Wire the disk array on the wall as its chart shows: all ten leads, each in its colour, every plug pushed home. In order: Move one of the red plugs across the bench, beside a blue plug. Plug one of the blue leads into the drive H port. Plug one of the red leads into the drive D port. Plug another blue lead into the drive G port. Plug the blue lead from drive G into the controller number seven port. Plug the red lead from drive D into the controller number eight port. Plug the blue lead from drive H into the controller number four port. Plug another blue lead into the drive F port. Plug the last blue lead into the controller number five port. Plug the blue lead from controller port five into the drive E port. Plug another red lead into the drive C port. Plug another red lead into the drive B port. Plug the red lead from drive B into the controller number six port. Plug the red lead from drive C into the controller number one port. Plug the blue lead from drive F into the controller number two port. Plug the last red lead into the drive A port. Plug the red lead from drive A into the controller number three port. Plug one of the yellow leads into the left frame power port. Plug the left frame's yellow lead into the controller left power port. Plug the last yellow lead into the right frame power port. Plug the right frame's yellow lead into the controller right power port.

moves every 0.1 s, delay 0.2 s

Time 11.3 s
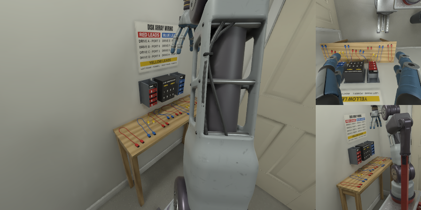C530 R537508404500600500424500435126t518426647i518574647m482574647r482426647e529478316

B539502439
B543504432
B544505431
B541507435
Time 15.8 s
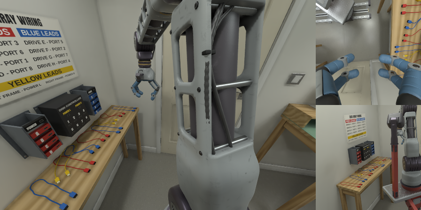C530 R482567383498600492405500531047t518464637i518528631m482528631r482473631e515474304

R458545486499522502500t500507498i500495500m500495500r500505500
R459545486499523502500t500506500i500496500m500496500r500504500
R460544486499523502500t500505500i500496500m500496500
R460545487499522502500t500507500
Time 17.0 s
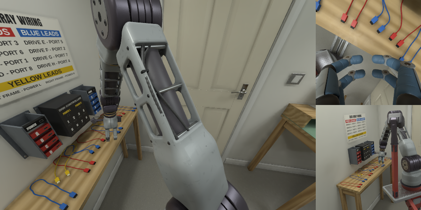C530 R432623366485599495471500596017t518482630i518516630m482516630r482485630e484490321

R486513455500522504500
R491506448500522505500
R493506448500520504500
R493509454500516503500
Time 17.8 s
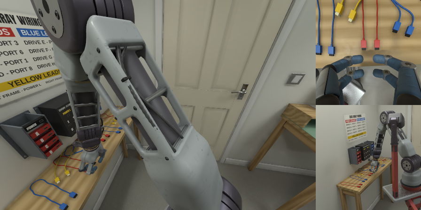C530 R422633333477597505521499598019t518482631i518518631m482518631r482482631e474489306

hold
hold
hold
hold
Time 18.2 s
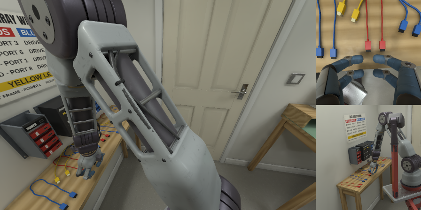C530 R421635332477597505521500598019t518482631i518518631m482518631r482482631e472490306

hold
hold
R499500500
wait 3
R494502501500500501500
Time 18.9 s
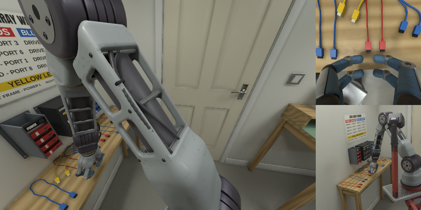C530 R420635332477597505521500598019t518482631i518518631m482518631r482482631e472490306

R486505503
R476510505
R469513506500499500500
R470514506
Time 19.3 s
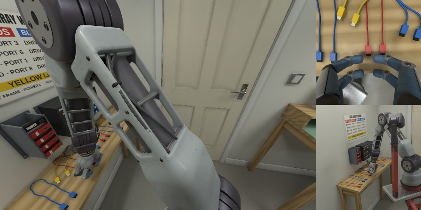C530 R415637333476597505521500598019t518482631i518518631m482518631r482482631e468493307

R477513505
R487510502
R494506501
R498502500
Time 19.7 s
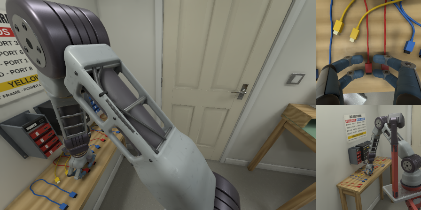C530 R406643335476597505520500598019t518482631i518518631m482518631r482482631e461499309

R499501500
hold
hold
Rt500503500i500498500m500498500r500502500
Rt500506500i500495500m500495500r500505500
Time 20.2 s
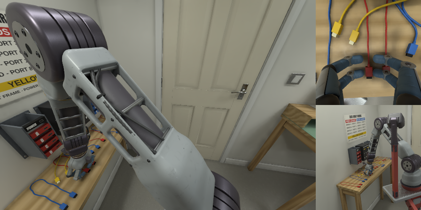C530 R405643335476597505520500598019t518483631i518518631m482518631r482482631e460500309

Rt500505500i500495500m500495500
Rt500502499i500496498m500496498r500504498
Rt500501498i500496497m500495497r500505497
Rt500502498i500496497m500494497r500506497
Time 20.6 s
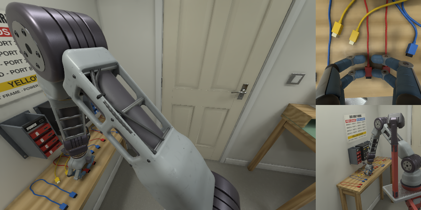C530 R405643335476597505520500598009t518488630i518513630m482514631r482485631e460500309

Ri500497499r500505498
Ri500497500r500506498
R500500500t500501500i500498500m500493497r500507497
R500496500t500502500i500497499
R500492500t500502499i500497498m500491496r500508496
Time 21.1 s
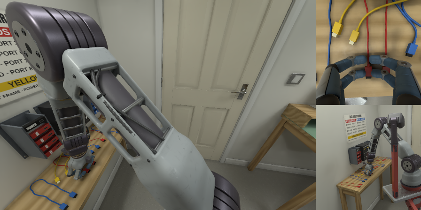C530 R405643335476597505520500598003t518490629i518508628m482514630r482486630e460500309

R501487498500504500500t500498502i500504503m500498500r500502500
R501485496499510499500r500503500
R502485492499517498500i500505503m500498500r500503500
R503488490499522498500m500497500r500503500
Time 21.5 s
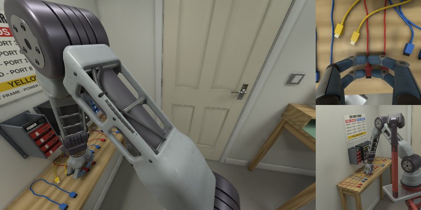C530 R405640334477597506524500597003t518490629i518508629m482513631r482486631e463497307

R505492487499527497500m500497499r500504499
R505495486498530497500
R507500483497535497500m500496498
R508503480496540497500
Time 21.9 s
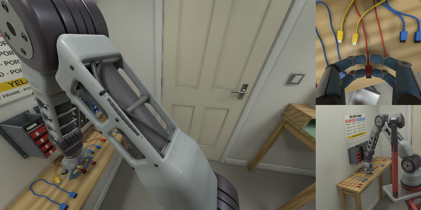C530 R407635330483598511554500584007t518488631i518512631m482514632r482487632e464494301

R508508479496540497500r500504498
R508513482497536497500m500495497r500505498
R507517487497526498500
R504517492498516499500r500505497
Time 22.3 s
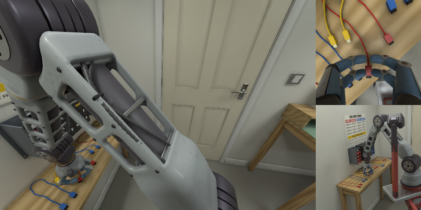C530 R410637322493599512589501545008t518488631i518512631m482514632r482487632e461495297

R502513496499508500500m500494497
R500509498m500494496
R500505500r500506496
hold
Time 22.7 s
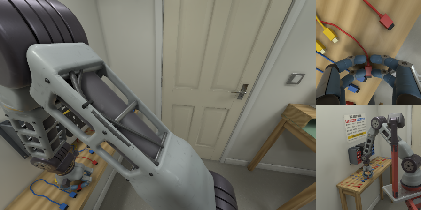C530 R412643319497599511597500525008t518488631i518512631m482514632r482486632e457498297

Rm500493497
Rr500507497
Rm500492497
hold
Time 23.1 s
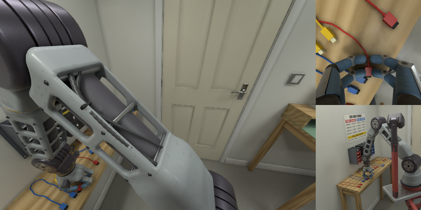C530 R412644319497599511597501525008t518488631i518512631m482514630r482486630e457498297

Rr500508497
R500500500m500491497
hold
Rr500509497
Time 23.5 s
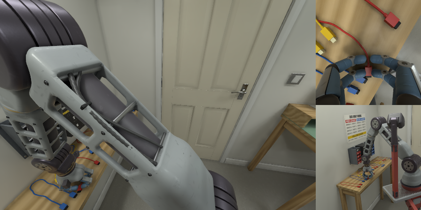C530 R412643319497599511597500525008t518488631i518512631m482514631r482486631e457498297

Rm500490496
R500500500
Rr500509496
hold
Rm500489495r500510495
Rt500498500i500502500m500491495r500508495
Rt500494500i500506500m500495495r500504495
Rm500497495r500503495
Rm500498495r500502495
Rr500502497
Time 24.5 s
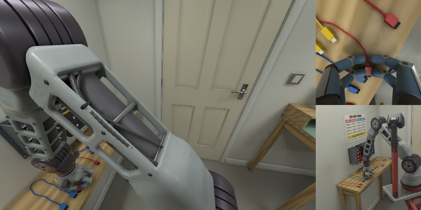C530 R412643319497599511597500525015t518484631i518515631m482513630r482486630e457498297

Rm500499498r500501498
Rm500500499r500501499
R500497500r500501500
R500493500m500501501r500499501
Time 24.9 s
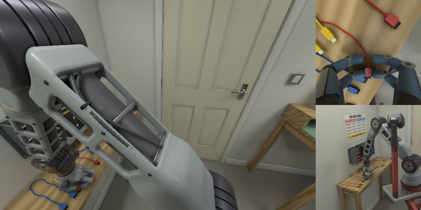C530 R412643319497599511597500525019t518482631i518518631m482514628r482485628e457498297

R500486500
R500482500m500502502r500498501
R500484500m500503502r500497502
R500489500
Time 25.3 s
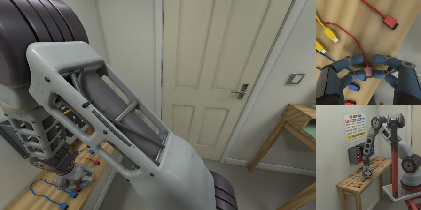C530 R412638319496599511597501525019t518482631i518518631m482515629r482485629e460495296

hold
R499498500
hold
hold
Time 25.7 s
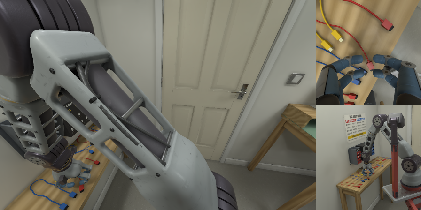C530 R412636319496599511597501525019t518482631i518518631m482517630r482482630e462493295

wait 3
R501500501
hold
R501500500
hold
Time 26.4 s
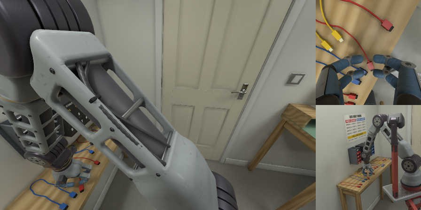C530 R412636319497599511597500525019t518482631i518518631m482518630r482482630e462493295

hold
R500499500
R500493500
R500485500
R500470501498500499500
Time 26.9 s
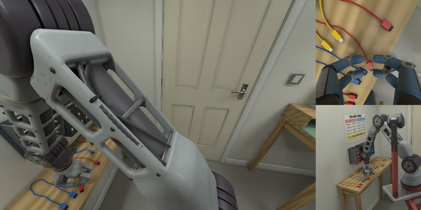C530 R412634319497599511597500525019t518482631i518518631m482518630r482482630e463493295

R500459501495500498500
R500452501492500498500
R499454500490500497500
R499465500491500497500
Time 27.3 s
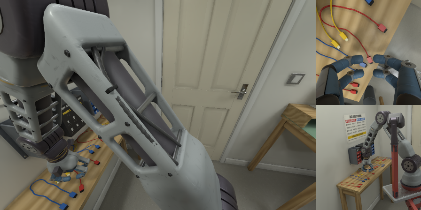C530 R412617319499600504597501525019t518482631i518518631m482518630r482482630e472486294

R499479500493500498500
R500491501496500499500
R500497501
hold
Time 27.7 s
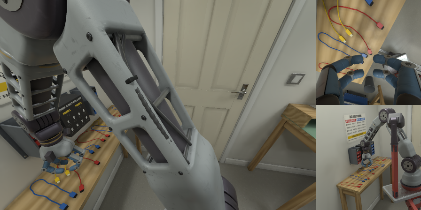C530 R412609319501600495597500525019t518482631i518518631m482518630r482482630e477484294

hold
B501500499
B504503491
R500500500 B511510477
B519517460
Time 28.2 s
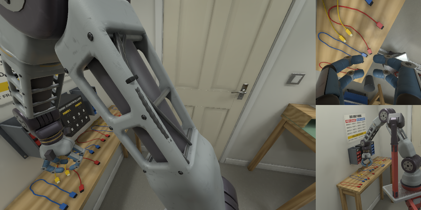C530 R412609319501600495597500525019t518482631i518518631m482518630r482482630e477484295

B526523446
B530528435
B532533429
B531535427
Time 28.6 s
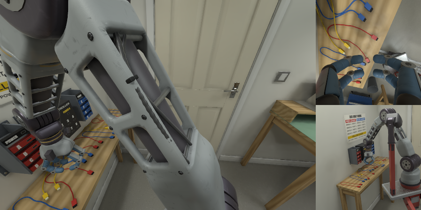C530 R412609319501600495597500525019t518482631i518518631m482518630r482482630e477484294

B528535431
B522532439
B517526451
B511518465
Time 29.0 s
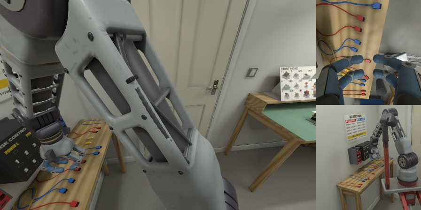C530 R412609319501600495597500525019t518482631i518518631m482518630r482482630e476484296

B505509482
hold
hold
hold
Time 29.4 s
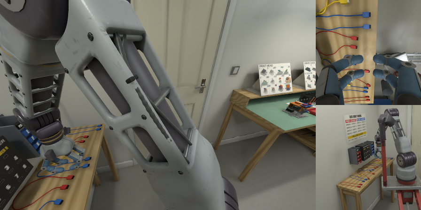C530 R412609319501600495597500525019t518482631i518518631m482518630r482482630e477484294

hold
hold
R500496504500499500500
R501491509500497500500
R501487518500491500500
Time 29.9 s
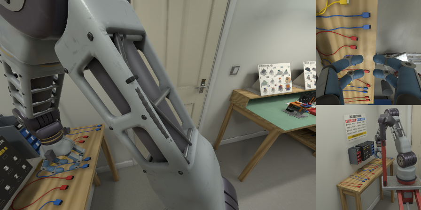C530 R412609319501600495597500525019t518482631i518518631m482518630r482482630e477484294

R500489525499482500500
R498498530499471499500
R496511530499463499500
R494526524499457499500
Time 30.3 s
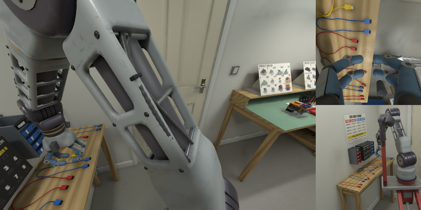C530 R412604327502600495591501543019t518482631i518518631m482518630r482482630e477484298

R493537518500455499500
R493542514500454499500
R495541514500454499500
R498536519500455500500
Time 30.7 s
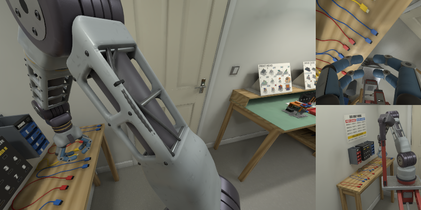C530 R410616337507600496550500587019t518482631i518518631m482518630r482482630e467493305

R500529524500458500500
R501523527501466500500
R500519526501475500500
R500515519500485500500
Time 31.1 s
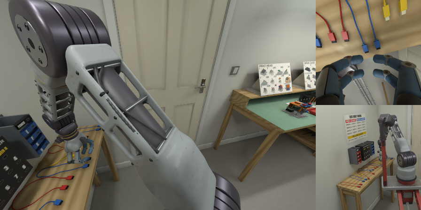C530 R409630345509600500490501600019t518482631i518518631m482518630r482482630e461501312

R499512511500493500500
R498506505
R499503501
hold
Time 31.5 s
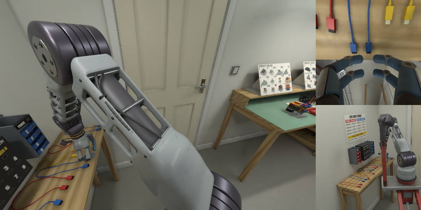C530 R409636352509600502471500596019t518482631i518518631m482518630r482482630e459505316

hold
hold
R495502499
R489506497500501500500
R481511494
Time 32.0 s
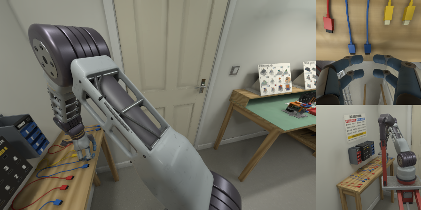C530 R409636352509600503472500596019t518482631i518518631m482518630r482482630e458505316

R476514493500501500500
R478517493
R484516495500501501500
R491513497
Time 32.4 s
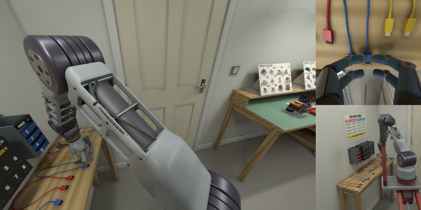C530 R401641350509600502473500596019t518482631i518518631m482518630r482482630e452512315

R495508499
hold
R500501500
hold
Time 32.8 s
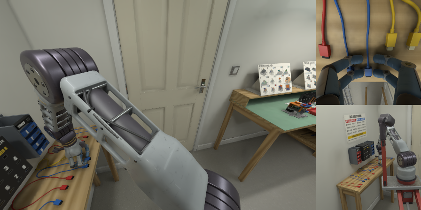C530 R397645349508600502473500596019t518482631i518518631m482518630r482482630e450515315

hold
hold
R500502500r500499501
R500503500501500499500
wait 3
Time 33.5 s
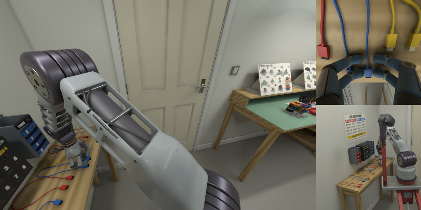C530 R397645349509600503473500596019t518482630i518518630m482518630r482482630e449515315

Rt500503500i500497500m500497500r500503500
Rt500505500i500495500m500496500r500504500
Rm500496500
R500503500t500503500i500495500m500495500r500504500
Rt500503500i500495500m500501500r500499500
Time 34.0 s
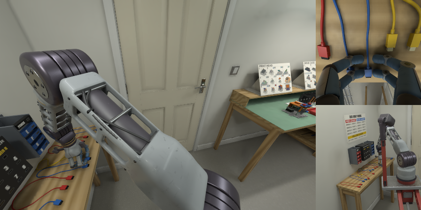C530 R397645349509600503474500596012t518486630i518514630m482515630r482484630e449515315

Rt500503500i500495500m500501500
Rt500503500i500495500r500499501
Rt500503500i500496500r500499501
Rt500503500i500496500
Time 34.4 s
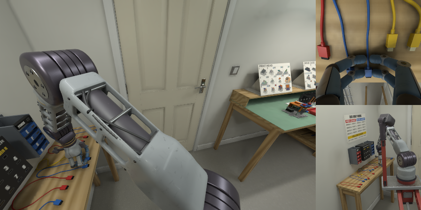C530 R397646349509600503474500596003t518490630i518509630m482515631r482484629e449515315

Rt500503500i500495500
Rt500503500
Rt500499500i500499500m500499500
Rt500510492i500484488m500483490r500516491
Rt500519484i500471474m500470477r500529478
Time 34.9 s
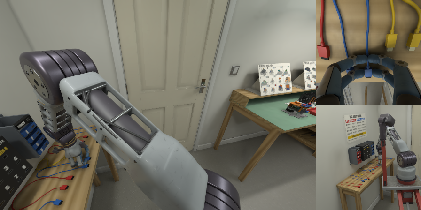C530 R397645349509600503474500596000t518491631i518507631m482515631r482484630e449515315

Rt500523481i500468469m500469474r500532474
Ri500468469m500468473
Rt500523480m500468472r500533473
Ri500467467m500467471r500534472
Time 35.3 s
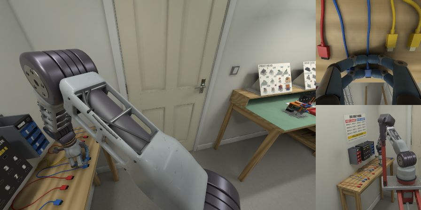C530 R397645349509600503474500596000t518492630i518506630m482513629r482485629e449515315

R500501500t500524479m500466470
R500497500i500466466r500535471
R500492500t500524478i500466465m500465469r500535470
R500485500t500525477i500465464m500465467r500536468
R500483500t500525476i500464462m500464465r500536466
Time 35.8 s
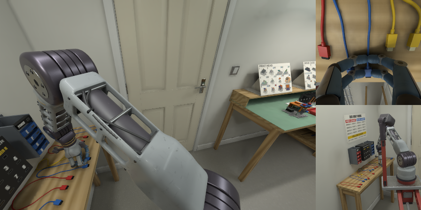C530 R397645349509600503474500596000t519493630i518506630m482513630r482485630e450514315

R500486500r500537466
R500492500
R500496500t499526476
hold
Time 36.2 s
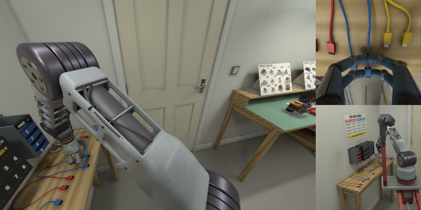C530 R397639349509600503473499596000t519492630i518505630m482513630r482485630e452511314

R500500500
Rt501526477
Ri500465463
hold
Rt499526476i500465462
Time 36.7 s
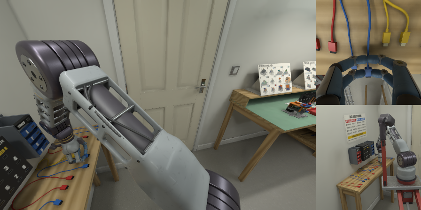C530 R397638349509600503473499596000t518493631i518505630m482513630r482485630e452511314

hold
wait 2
R501495499500499500500
R503488499500498500500
R505477498500496500500
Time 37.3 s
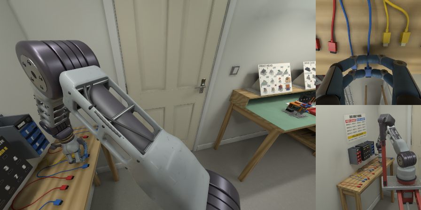C530 R397638349509600503473499596000t518493631i518505630m482513630r482485630e452510314

R507468497500494500500
R509456495500491499500
R511448494500490499500
R512442494500488499500
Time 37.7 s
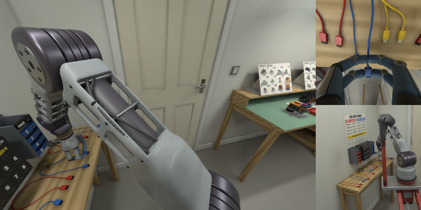C530 R400628348509600504467499594000t518493631i518505630m482513630r482485630e458502310

R512441494500487499500
R511440495500486498500
R509440495501484497500
R508441496503481496500
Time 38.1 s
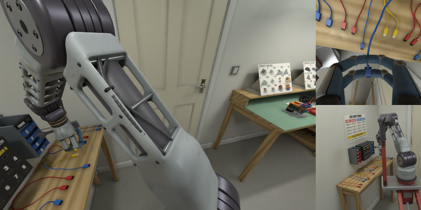C530 R404604345509599506451499587000t518493631i518505630m482513630r482485630e471489303

R506441497504479495500
R505441498504478495500
R504442498505477495500
R505442498505476495500
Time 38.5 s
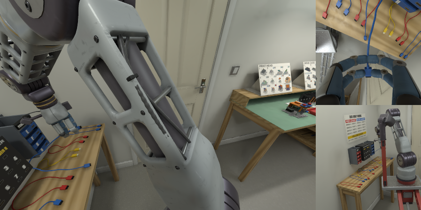C530 R408579344511599513429499570000t518494631i518504630m482513630r482485630e480482296

R505442498506476496500
R503443500506477497500
R501445502507477497500t501525476i500466463
R494453508508477497500
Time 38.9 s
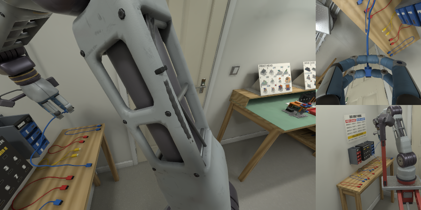C530 R410555343511596524409499542000t518494631i518504630m482513630r482485630e489477290

R487459513509477498500
R476469522509477499500t500525476
R469475528510477500500
R463481533511477500500t500525475
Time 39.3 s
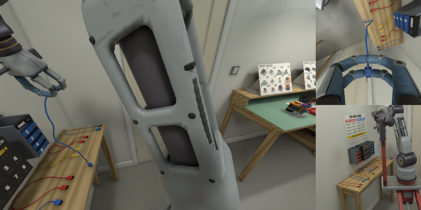C530 R406535348504593537400500510000t519494631i518504630m482513630r482485630e490476288

R461483535511477501500i500465462m500463465r500537465
R458487536511477503500t500525474i500464461m500463464r500538465
R458490536510477504500t500526474
R458494535510478505500i500464460m500462463
